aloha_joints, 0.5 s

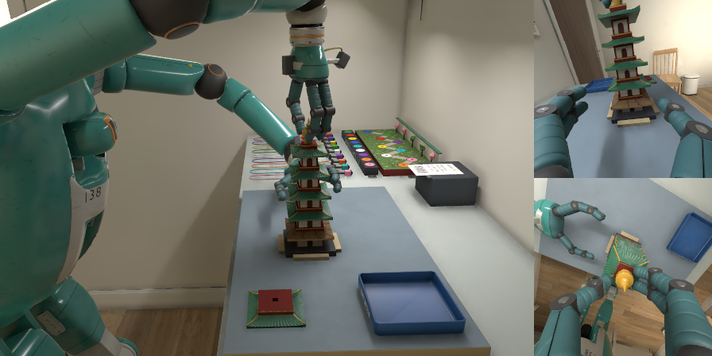R joints 126 36 -89 69 114 -89 122, 544 -15 257, 1 0 -100, 44 -90 0, 29, tips 0 -24 145, 12 23 147, -12 23 147. L joints 85 53 -102 64 28 66 127, 557 82 99, 2 -100 -3, -98 -1 -21, 100, tips 0 59 146, 12 -58 147, -12 -58 147. Torso joints 445. Base. Camera 459 -795 464, 1 93 -36, 100 -2 -3
[1.482, 0.917, -1.773, 1.122, 0.481, 1.156, 2.215, 0.79, 0.000, 0.059, 0.146, 0.012, -0.058, 0.147, -0.012, -0.058, 0.147, 2.207, 0.636, -1.560, 1.205, 1.989, -1.552, 2.122, 0.23, 0.000, -0.024, 0.145, 0.012, 0.023, 0.147, -0.012, 0.023, 0.147, 0.445, 0.000, 0.000, 0.000]

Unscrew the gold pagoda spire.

[1.479, 0.914, -1.773, 1.118, 0.481, 1.158, 2.215, 0.80, 0.000, 0.060, 0.145, 0.012, -0.059, 0.147, -0.012, -0.059, 0.147, 2.226, 0.635, -1.603, 1.206, 2.021, -1.528, 2.400, 0.23, 0.000, -0.024, 0.145, 0.012, 0.023, 0.147, -0.012, 0.022, 0.147, 0.446, 0.000, 0.000, 0.000]
